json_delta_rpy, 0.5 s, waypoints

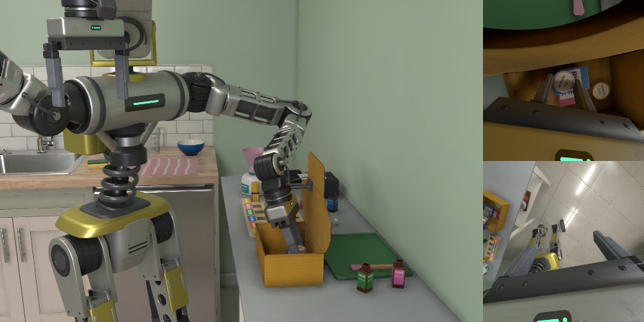R 302 -268 1276, 0 0 -100, 0 -100 0, 110. L 398 212 870, 33 12 -94, 36 -93 0, 39. Base. Camera 994 -730 1366, -61 75 -25, 77 63 0

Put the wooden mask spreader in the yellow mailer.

{"right": {"position": {"x": 0.0, "y": 0.1, "z": 0.1}}, "left": {"position": {"x": 0.3, "y": -1.3, "z": 9.7}, "grip": 0.46}, "base": {"forward": -0.2, "left": 0.0, "turn_left": 0.0}}
